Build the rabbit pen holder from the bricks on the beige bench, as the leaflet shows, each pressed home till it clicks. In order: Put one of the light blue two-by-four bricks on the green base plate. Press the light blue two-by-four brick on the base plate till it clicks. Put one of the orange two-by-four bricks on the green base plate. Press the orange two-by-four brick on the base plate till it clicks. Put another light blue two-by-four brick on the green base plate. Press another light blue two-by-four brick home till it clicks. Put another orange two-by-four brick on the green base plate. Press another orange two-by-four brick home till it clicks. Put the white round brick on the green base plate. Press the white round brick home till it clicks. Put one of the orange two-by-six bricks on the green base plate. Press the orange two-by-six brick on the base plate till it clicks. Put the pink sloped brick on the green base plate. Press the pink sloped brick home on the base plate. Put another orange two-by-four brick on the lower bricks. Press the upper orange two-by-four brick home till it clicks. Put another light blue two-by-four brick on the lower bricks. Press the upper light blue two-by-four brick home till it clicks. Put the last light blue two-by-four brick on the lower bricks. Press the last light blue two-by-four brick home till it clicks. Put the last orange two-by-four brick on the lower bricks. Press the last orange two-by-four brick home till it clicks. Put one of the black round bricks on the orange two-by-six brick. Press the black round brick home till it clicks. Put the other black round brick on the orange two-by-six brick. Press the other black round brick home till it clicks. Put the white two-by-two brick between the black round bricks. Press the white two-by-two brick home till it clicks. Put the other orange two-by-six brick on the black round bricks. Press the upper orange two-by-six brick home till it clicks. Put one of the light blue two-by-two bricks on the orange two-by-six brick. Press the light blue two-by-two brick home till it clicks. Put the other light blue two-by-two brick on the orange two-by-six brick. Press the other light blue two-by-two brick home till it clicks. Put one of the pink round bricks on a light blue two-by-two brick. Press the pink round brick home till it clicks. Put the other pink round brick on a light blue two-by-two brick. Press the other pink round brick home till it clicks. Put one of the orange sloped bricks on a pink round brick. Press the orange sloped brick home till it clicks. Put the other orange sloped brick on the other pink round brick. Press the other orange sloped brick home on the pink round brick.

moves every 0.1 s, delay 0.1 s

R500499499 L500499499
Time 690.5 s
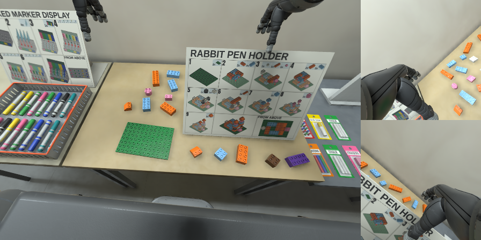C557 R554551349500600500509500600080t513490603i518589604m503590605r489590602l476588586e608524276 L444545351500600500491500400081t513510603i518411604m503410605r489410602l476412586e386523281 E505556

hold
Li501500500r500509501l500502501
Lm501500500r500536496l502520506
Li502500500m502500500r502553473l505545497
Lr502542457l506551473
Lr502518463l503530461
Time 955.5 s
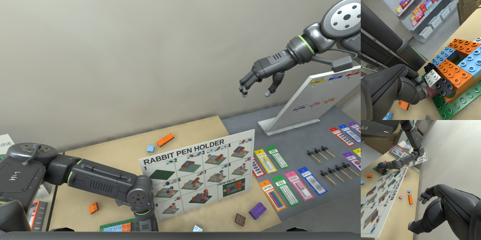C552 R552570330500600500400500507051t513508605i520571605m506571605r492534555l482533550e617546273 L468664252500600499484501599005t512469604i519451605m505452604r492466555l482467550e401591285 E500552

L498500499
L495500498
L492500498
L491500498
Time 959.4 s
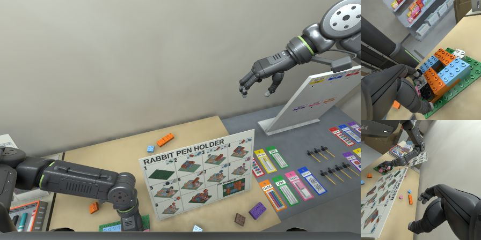C552 R552570330500600500400500507051t513508605i520571605m506571605r492534555l482533550e617546273 L456661256499600506482494598049t512493604i520431605m505431604r492466556l482467550e389583279 E500552

Li499496501m500495503
L499507501
L499504501m500494503
L499501501i500496501
L499499501i500496500m500494503
L500497500
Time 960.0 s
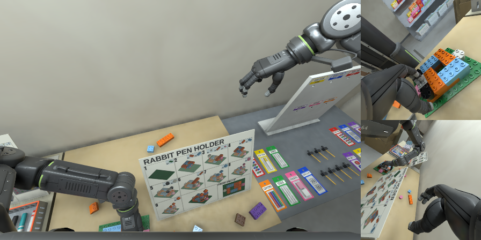C552 R552570330500600500400500507051t513508605i520571605m506571605r492534555l482533550e617546273 L456660256499600507482493598052t512493604i520428606m505429606r492466556l482467550e389582279 E500552

L500495499i500498500
L500491499i500501500
L500485499i500502500
L496479503501495500500i500503500m500502499
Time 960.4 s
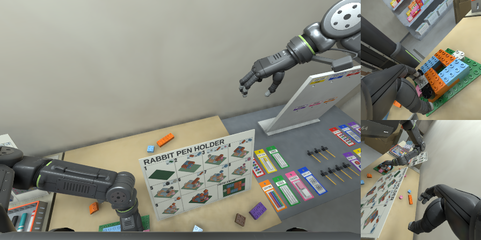C552 R552570330500600500400500507051t513508605i520571605m506571605r492534555l482533550e617546273 L456658256498600508482492598055t512493604i520427606m505425608r492466556l482467550e389582279 E500552

L491473511500486500500m500504498
L483473522500475500500
L476478534499466500500
L472485542499461500500
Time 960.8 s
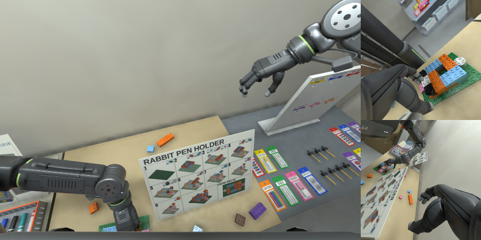C552 R552570330500600500400500507051t513508605i520571605m506571605r492534555l482533550e617546273 L452650261497600508465492593052t512493604i520429606m505429606r492466556l482467550e383576275 E500552

L471491546500458499500
L473496548500457499500
L476498548500457499500
L479499548500457499500
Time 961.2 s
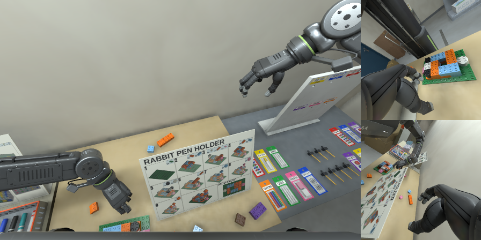C552 R552570330500600500400500507051t513508605i520571605m506571605r492534555l482533550e617546273 L444647276494600504427493568052t512493604i520429606m505429606r492466556l482467550e375567263 E500552

L482499547500457499500e494489488
L485500547501457499500
L489500547501457500500
L493500547501457499500
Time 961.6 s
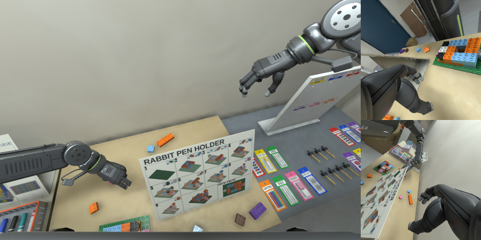C552 R552570330500600500400500507051t513508605i520571605m506571605r492534555l482533550e617546273 L438647291494600501403494525052t512493604i520429606m505429606r492466556l482467550e372563258 E500552

L497500547501457499500
L501499546501457499500
L506500545501456499500
L511499544501457499500
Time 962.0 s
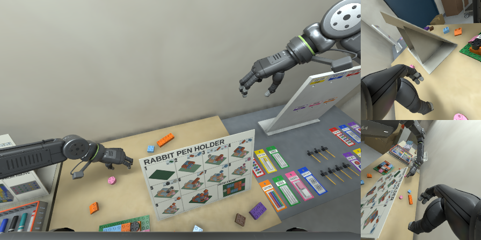C552 R552570330500600500400500507051t513508605i520571605m506571605r492534555l482533550e617546273 L437647307494600498403494476052t512493604i520429606m505429606r492466556l482467550e373563258 E500552

L515499543502457499500
L519499542502457499500
L524500540502457499500
L527499539503457499500
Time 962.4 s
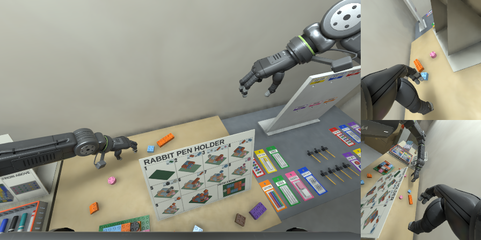C552 R552570330500600500400500507051t513508605i520571605m506571605r492534555l482533550e617546273 L441648321496600496425494434052t512493604i520429606m505429606r492466556l482467550e375566264 E500552

L531499538503456499500e525532529
L534498537504456499500e531533533
L536498535504456500500
L539499533503456500500
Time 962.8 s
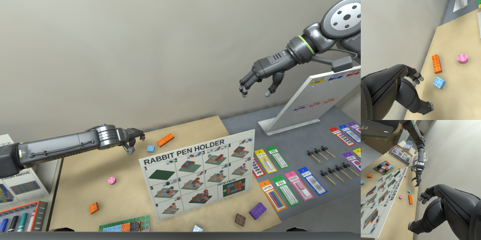C552 R552570330500600500400500507051t513508605i520571605m506571605r492534555l482533550e617546273 L451648333499600496465496406052t512493604i520429606m505429606r492466556l482467550e382576272 E500552

L542501532503456500500
L544505530503456500500
L548511527502457501500e572513551
L547520523502457501500e580483563
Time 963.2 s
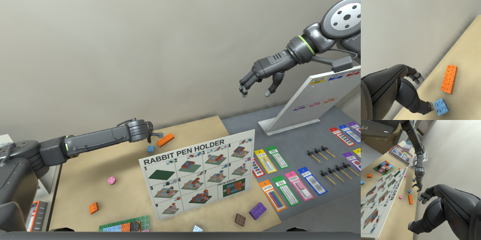C552 R552570330500600500400500507051t513508605i520571605m506571605r492534555l482533550e617546273 L464649344501600497514497401052t512493604i520429606m505429606r492466556l482467550e398587284 E500552

L541529521502458502500e586469561
L528532517503463503500e579475544
L515529511503474502500e559488524
L506521505503485501500e537496511
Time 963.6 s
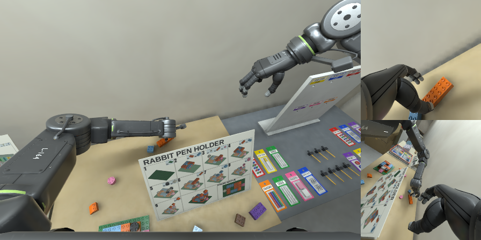C552 R552570330500600500400500507051t513508605i520571605m506571605r492534555l482533550e616546272 L476659350500600498556498417052t512493604i520429606m505429606r492466556l482467550e423582302 E500552

L501512501
hold
L499502499500499500500
hold
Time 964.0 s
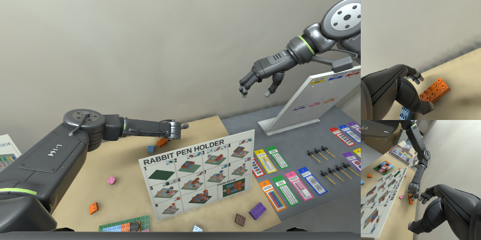C552 R552570330500600500400500507051t513508605i520571605m506571605r492534555l482533550e617546273 L477663352500600500563500423052t512493604i520429606m505429606r492466556l482467550e432581305 E500552

hold
L500504499500501500500
L500509499t500497500i500501500m500503500e507502501
L500515499t500492500i500507500m500509500e510504500
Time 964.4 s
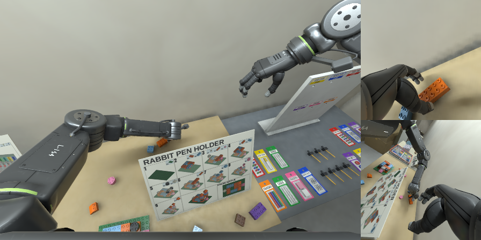C552 R552570330500600500400500507051t513508605i520571605m506571605r492534555l482533550e617546273 L477664351500600500563500423051t512493604i520429606m505429606r492466556l482467550e433582305 E500552

L500517500t500488500i500511500m500512500
L500515499t500489500i500511500m500512500
L499510499t500492500m500506500
L499506499t500501500m500501500
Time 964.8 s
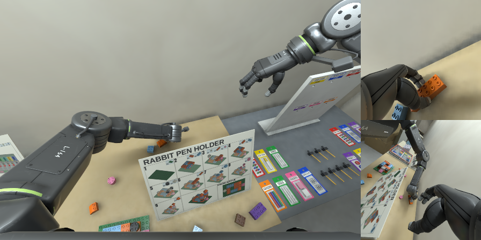C552 R552570330500600500400500507051t513508605i520571605m506571605r492534555l482533550e617546273 L478669352500600500563500422029t512482605i520440606m505441606r492466556l482467550e436583305 E500552

Lt502484496i499509498m500509497r500500499l500500499
Lt504468487i498516494m499516492r500500497l501500498
Lt505460480i498521492m499520490
L499500499t504463482i498519493m499519491l501500498
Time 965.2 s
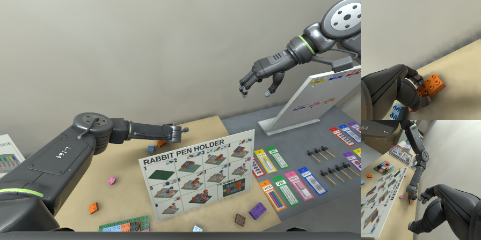C552 R552570330500600500400500507051t513508605i520571605m506571605r492534555l482533550e617546273 L478671352500600500563500422026t513481604i520442605m505442605r492466554l482467549e436584304 E500552

Lt505462482i498520493m500520491r500500498l501500498
Lt504464484i497519493m500519492r500500498
Lt503469488i498516495m500516494r500500498l500500498
L499490499500501500500t502477493i498512497m499512496r500500498l500500498
L499473499500503500500t502481495i499510498m500510497r500500498l500500498e491478508
L499454499500507500500t501484496i499509498m500509497r500500498l500500498e487457515
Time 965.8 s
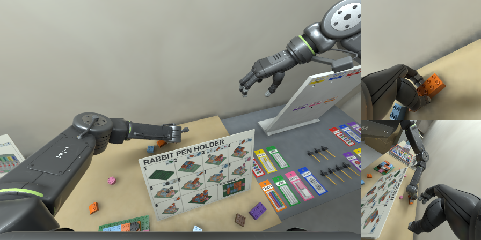C552 R552570330500600500400500507051t513508605i520571605m506571605r492534555l482533550e617546273 L478670352500600500563500422026t513481604i520442605m505442605r492467551l482467546e436584304 E500552

L499440499500511500500t501487497i499507498m500508497r500499498l500499498e482442516
L498432498499515500500t501488498i499506499m499506498e477440512
L496428497499517500500t501484496i499507498m499508497e474435507
L490429493499518500500t502476493i499511497m499511496r500499499l500499500e470434501
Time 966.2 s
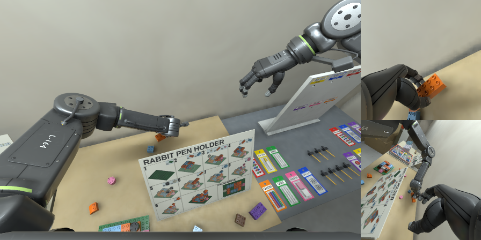C552 R552570330500600500400500507051t513508605i520571605m506571605r492534555l482533550e617546272 L478653352500600501554500416027t512482604i520443605m505443605r492466548l482466543e430568309 E500552

L481432487499519500500t503471490i499514496m500514495e461438492
L469443478499520500500t503469488i499515495m500515494e449449482
L456458469499520500500r499499499l500499499e436466471
L447474463499521500500t503471489
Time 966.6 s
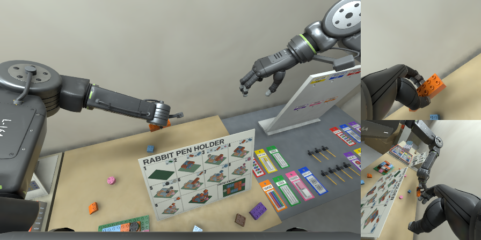C552 R552569330499600500400499507051t513508605i520571605m506571605r492534555l482533550e617546273 L473631349500600500535500406026t512481604i520443605m506443605r492465547l482465543e418548307 E500552

L442488459499521500500t503473491i497513496m499514495e424496450
L441495457499522500500t503477493i498511497m499512496e422511437
L440499456500522500500t502481495i498508498m499510497e423521423
Re499501502 L440500457500522500500t502485496i499507498m499508497e430525411
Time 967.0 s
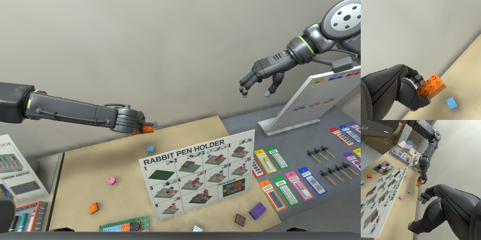C552 R552570330500600500400500507051t513508605i520571605m506571605r492534555l482533550e617546273 L455625337500600500512500401026t512481604i520443605m506443605r491464547l481465542e394545293 E500552

L440501457500521500500t502488498i499506499m499507498e442523403
L442509458500521500500t502489498i499505499m499506498e458520405
L447521461500520500500t501483496i499508498m499508497e472515416
L456537468500520500500t502477493i499511497m499511496
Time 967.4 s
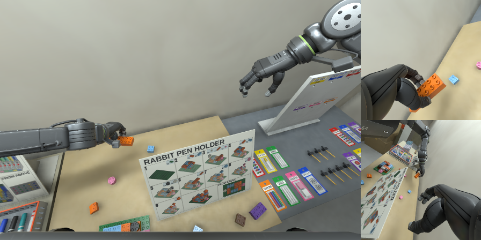C552 R552570330500600500400500507051t513508605i520571605m506571605r492534555l482533550e617546273 L436626323500600500487500401027t513482605i520442606m505443606r491464547l481465542e373553263 E500552

L468552478500519500500t502474492i499512497m500512496
L480562486500518500500t502472491i498513496m500513495
L489566492500517500500
L496560495500514500500t502474491
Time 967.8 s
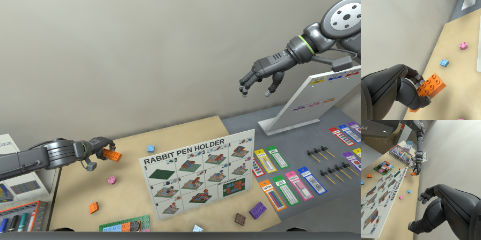C552 R552570330500600500400500507051t513508605i520571605m506571605r492534555l482533550e617546274 L424641315500600500466500406026t513481604i520442606m506443606r491464547l481465542e370557250 E500552

L499548496500511500500t502477493i499512497m499512496
L501532497500507500500t501479494i499510497m499510496
L501517497t501481495i499509498
Lt501484496i499508498m500509497
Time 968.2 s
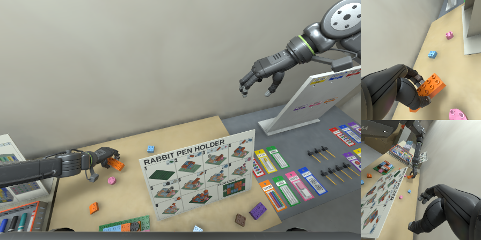C552 R552570330500600500400500507051t513508605i520571605m506571605r492534555l482533550e617546273 L423658314501600499453500412026t513481605i520442606m505443606r491464547l481465542e372562257 E500552

Lt500485496m500508497
Lt500486496i500507498m500507497
Lt500483495i500508498m500508497
Lt502476493i499511497m499511496 B499500500
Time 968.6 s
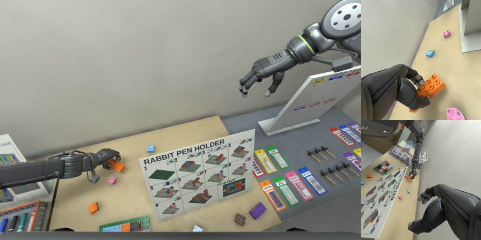C552 R552570330500600500400500507051t513508605i520571605m506571605r492534555l482533550e617546273 L423660314500600499452500412027t513482604i520442605m505443605r491464547l481465542e372563258 E500552

Lt503469489i498514496m499515494 B492500500
Lt503468488i498515495 B479499500
Lt503469488 B464499500
Lt503471489 B452498500
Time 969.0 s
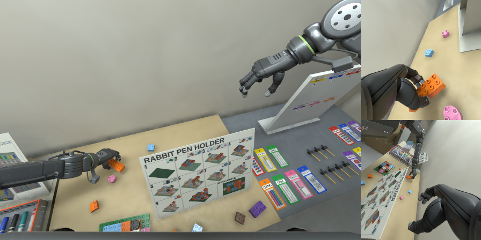C552 R552570329500600499400500507051t513508605i520571605m506571605r492534555l482533550e617546270 L423660312500600499452499412026t513481604i520443605m505443605r491464547l481465542e372563255 E500552

Lt502474491i498513496m500514495 B445498500
Lt502478493i499511497m500512496 B443498500
Lt501481495i499509498m500510497 B445498500
Lt501484496i499508498m499509497 B451498500
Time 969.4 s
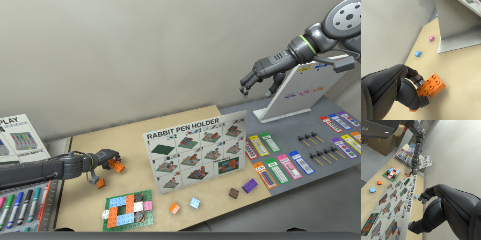C552 R552569330500600500400500507051t513508605i520571605m506571605r492534555l482533550e617546274 L423659314500600500452500412026t513481604i520443605m506442606r491464547l481465542e372563258 E500552

Lt501486497i499506498m499508497 B462499500
Lt501488498i499506499m499507498 B476499500
Lt501485496i499507498m500508497
Lt502477493i499510497m500511496l500500501
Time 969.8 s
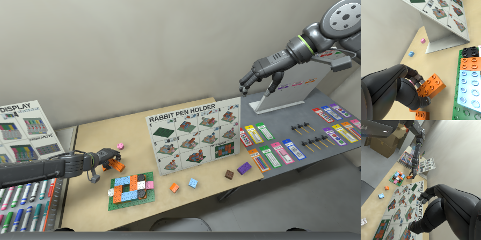C551 R552569331500600500400500507051t513508605i520571605m506571605r492534555l482533550e617546276 L423660315500600500452500412027t512482605i520442605m505442606r491464547l481465542e372563260 E500552

Lt502474492i499512497m500512495
Lt503471490i498513496m499514494
Lt503470489i498514496m499515494l501500500
Lt503471490
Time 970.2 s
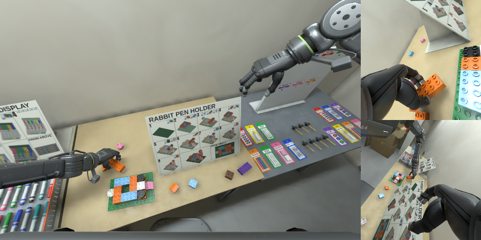C552 R552570330500600499400500507051t513508605i520571605m506571605r492534555l482533550e617546272 L423660314500600499452499412026t512481604i520443605m505443605r491464547l481465543e372563257 E500552

Lt503473491i499513496m500514495
L500500500t502475492i499512497m500512495
Lt502479493i499510497m500511496
Lt501482495i499509498m500509497
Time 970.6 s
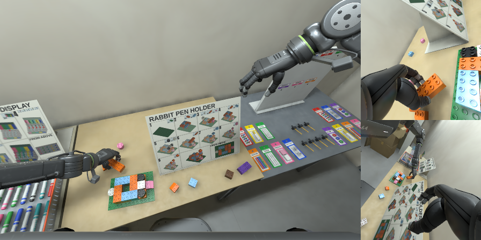C552 R552570330500600500400500507051t513508605i520571605m506571605r492534555l482533550e617546274 L423660314500600500452500412026t513481604i520443605m505443605r491464547l482464543e372563258 E500552

Lt501484496i499508498
Lt501485496i499507498m499508497
hold
L503497498500502500500t502481495i499508498m499509497
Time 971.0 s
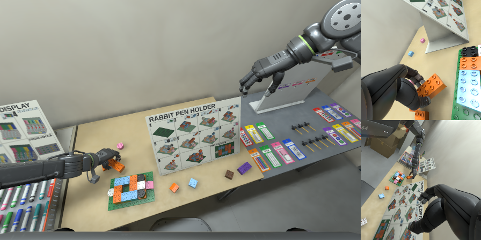C552 R552570330500600500400500507051t513508605i520571605m506571605r492534555l482533550e617546273 L423660314500600499452500412027t512482604i520443605m506442606r491464547l482464543e372563258 E500552

L512488492500510500500t503473492i498512497m500513495
L523479484500519500500t503469489i498515496m500515494e498489498
L536475474500529500500t503468488i498515495m499516493e498488499
L546478467500536500500t503470489e501489508
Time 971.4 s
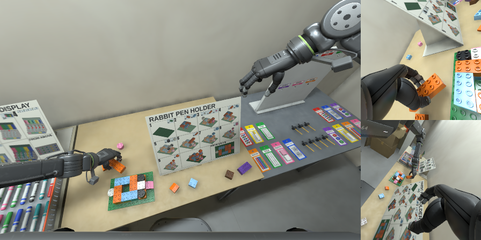C552 R552570330500600500400500507051t513508605i520571605m506571605r492534555l482533550e617546273 L426657312500600499444500417026t513481604i520443605m506443605r491464547l482464543e372561257 E500552

L553482464501541500500t503473490i498513496m499514494e505494517
L555487463500543500500t502475492i498511497m500512495e508496526
L555493462500541500500t502479494i499510497m500510496e512502532
L551500464500537499500t502481495i499509498m500509497e514508533
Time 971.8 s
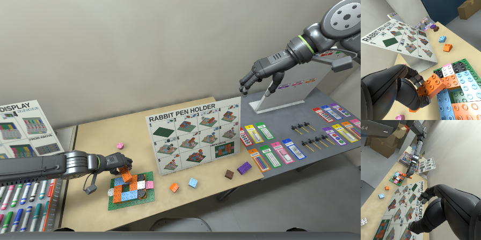C552 R552570330500600500400500507051t513508605i520571605m506571605r492534555l482533550e617546273 L441651302499600500415499447026t513481604i520443605m505443605r491464547l482464543e373559261 E500552

L537509473500527499500t501483496i500508498m500508497e515516527
L522515483500517499500t501485496i499507498e512518518
L510515492e508515510
L504510496t501481495i499509498m500509497e504510504
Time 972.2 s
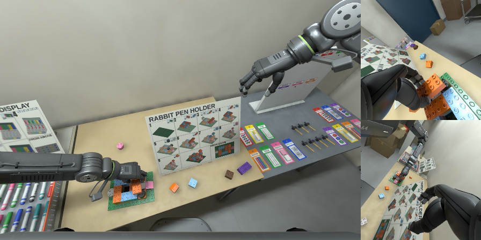C552 R552570330500600500400500507051t513508605i520571605m506571605r492534555l482533550e617546273 L454652292499600501402500479027t513482604i520442605m505443605r491464547l482464543e376563269 E500552

L501505498t502473491i499513496m500513495e502506501
Lt503468487i498516495m500516493e501503500
Lt503467487
hold
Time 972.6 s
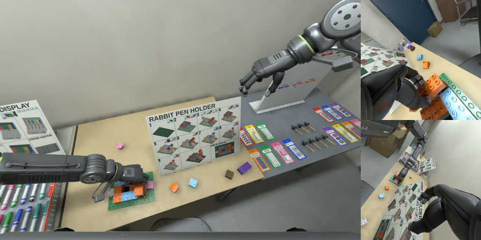C552 R552570330500600500400500507051t513508605i520571605m506571605r492534555l482533550e617546273 L456655292500600500402500482026t513481604i520443605m506443605r491464547l482464543e377565270 E500552

Lt503469488
Lt502473491i499513496m499514495
L501502499t502479494i499510497m499511496
L502506498501500499500t501482495i499509498m499510497
L503508498t501485496i499507498m499508497
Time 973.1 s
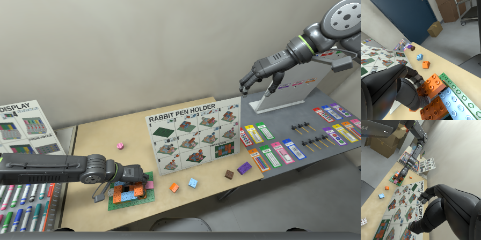C552 R552570330500600500400500507051t513508605i520571605m506571605r492534555l482533550e617546273 L455655292500600500402500482026t512481604i520443605m506442605r491464547l482464543e377565270 E500552

L502506498t501487497i500506499
L501505498501500499500t501486497i500507499
L500505499t502478494i499510498m500511496
L500504499t503471490i498514496m500514494
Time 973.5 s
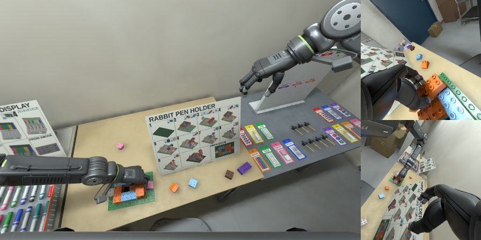C552 R552570330500600500400500507051t513508605i520571605m506571605r492534555l482533550e617546273 L456658291501600501402501482027t512482604i520442606m505443605r491464547l482464543e378567270 E500552

L500503499
Li498513496m499513495
Lt503473491i498512496
hold
Lt503475492i499511497m499512496
Lt502476493i499510497m499511496
Lt502477493
Lt502484496i499507498m500508497
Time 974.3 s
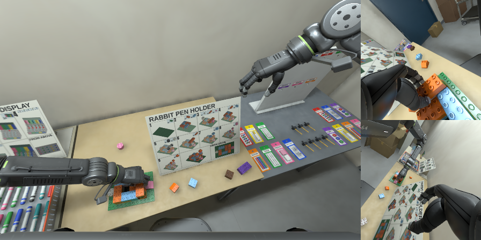C552 R552570330500600500400500507051t513508605i520571605m506571605r492534555l482533550e617546273 L456658291502600502402502482027t512482604i520443605m505443605r491464547l482464543e378568270 E500552

L500501499t501495499i500502499m500502499
L500499499t500501500i500499500m500499500
Lt500501500i500499500m500499500
Lt500501500i500498500m500498500
L500497499t500502500i500498500m500498500
L500494499t500505500i500495500m500494500r500500501l500500501
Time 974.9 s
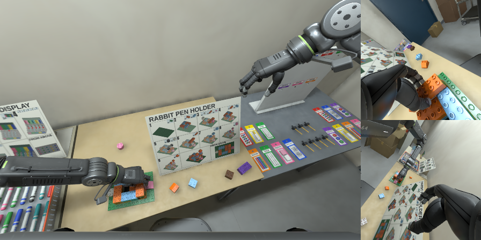C552 R552570330500600500400500507051t513508605i520571605m506571605r492534555l482533550e617546273 L456658291502600502402502482031t512484604i520441605m505441605r491464547l482464543e378568270 E500552

L500488499t501503500i500495500m500495500r500501503l500502502
L498483499500500501500r500502506l501502505
L489484498499500504500t500505500i500493500m500493500r500500504l500501503e494488492
L481488496497501507500t500505500i500493500r500500502e493490488
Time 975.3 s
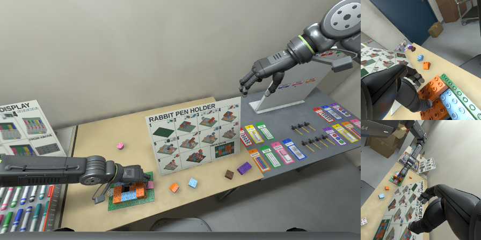C552 R552570330500600500400500507051t513508605i520571605m506571605r492534555l482533550e617546273 L456654291501600502402501482040t513488604i520435605m505435605r491466551l482467547e377566269 E500552

L478494496497501508500r500500502l500500501e493493487
L481498496497501507500e495496490
L487503497498500505500l501500501e498501494
L494505498r500500502l501500501e500504498
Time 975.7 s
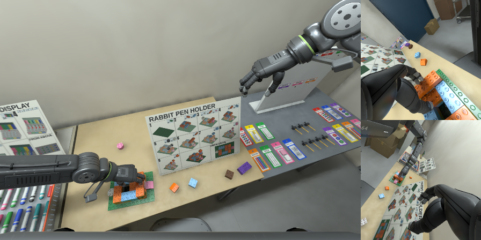C552 R552570330500600500400500507051t513508605i520571605m506571605r492534555l482533550e617546273 L449652290493600499402493483050t512492604i520429605m505429605r491466553l482466548e375563265 E500552

L498507499l500500501
L499509499l500500501
L500513499
L500517499
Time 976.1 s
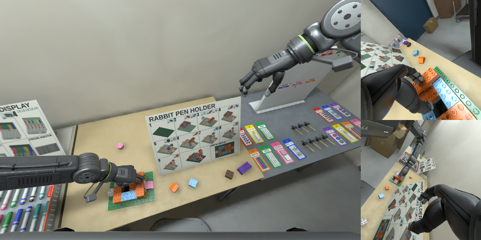C552 R552570330500600500400500507051t513508605i520571605m506571605r492534555l482533550e617546273 L448655290491600498402491482051t513492604i520429605m505429605r491466555l482467549e375564264 E500552

L499521499
L497522499m501497502
L496521499
Li501494502m501493503
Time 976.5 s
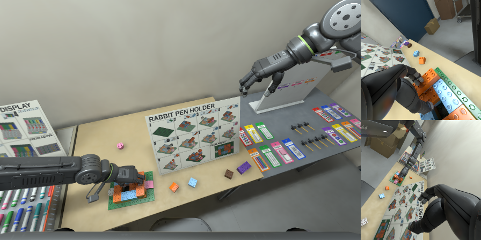C552 R552570330500600500400500507051t513508605i520571605m506571605r492534555l482533550e616546274 L449657291495600499402495482046t513492604i519434604m505434603r491466555l482466549e375566266 E500552

Li501491502m501491504
Li501489502m501489504
R499500501 L499501501500500500500t500498500i502491502m502490504
Li502490503m502489505
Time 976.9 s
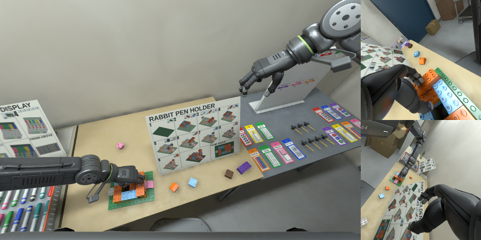C552 R552570331500600500400500507051t513508605i520571605m506571605r492534555l482533550e617546275 L449657291496600500402496482044t513492604i519435604m505435603r491466555l482466549e375566266 E500552

R499500501 L500501501t500498500i502490502m502489504
Li501491501m501489503
Li500492500
Lm500492502
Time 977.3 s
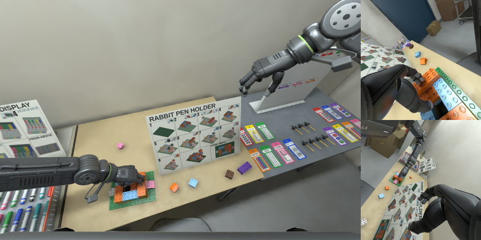C552 R552570330500600500400500507051t513508605i520571605m506571605r492534555l482533550e617546274 L450656291498600500402498482047t513490604i521430606m506431606r491466555l482466549e375565265 E500552

L500502499m499493501
L499501499i500496499
L499500499m499495500
Lt500502500i500495499m499493500
L499501499
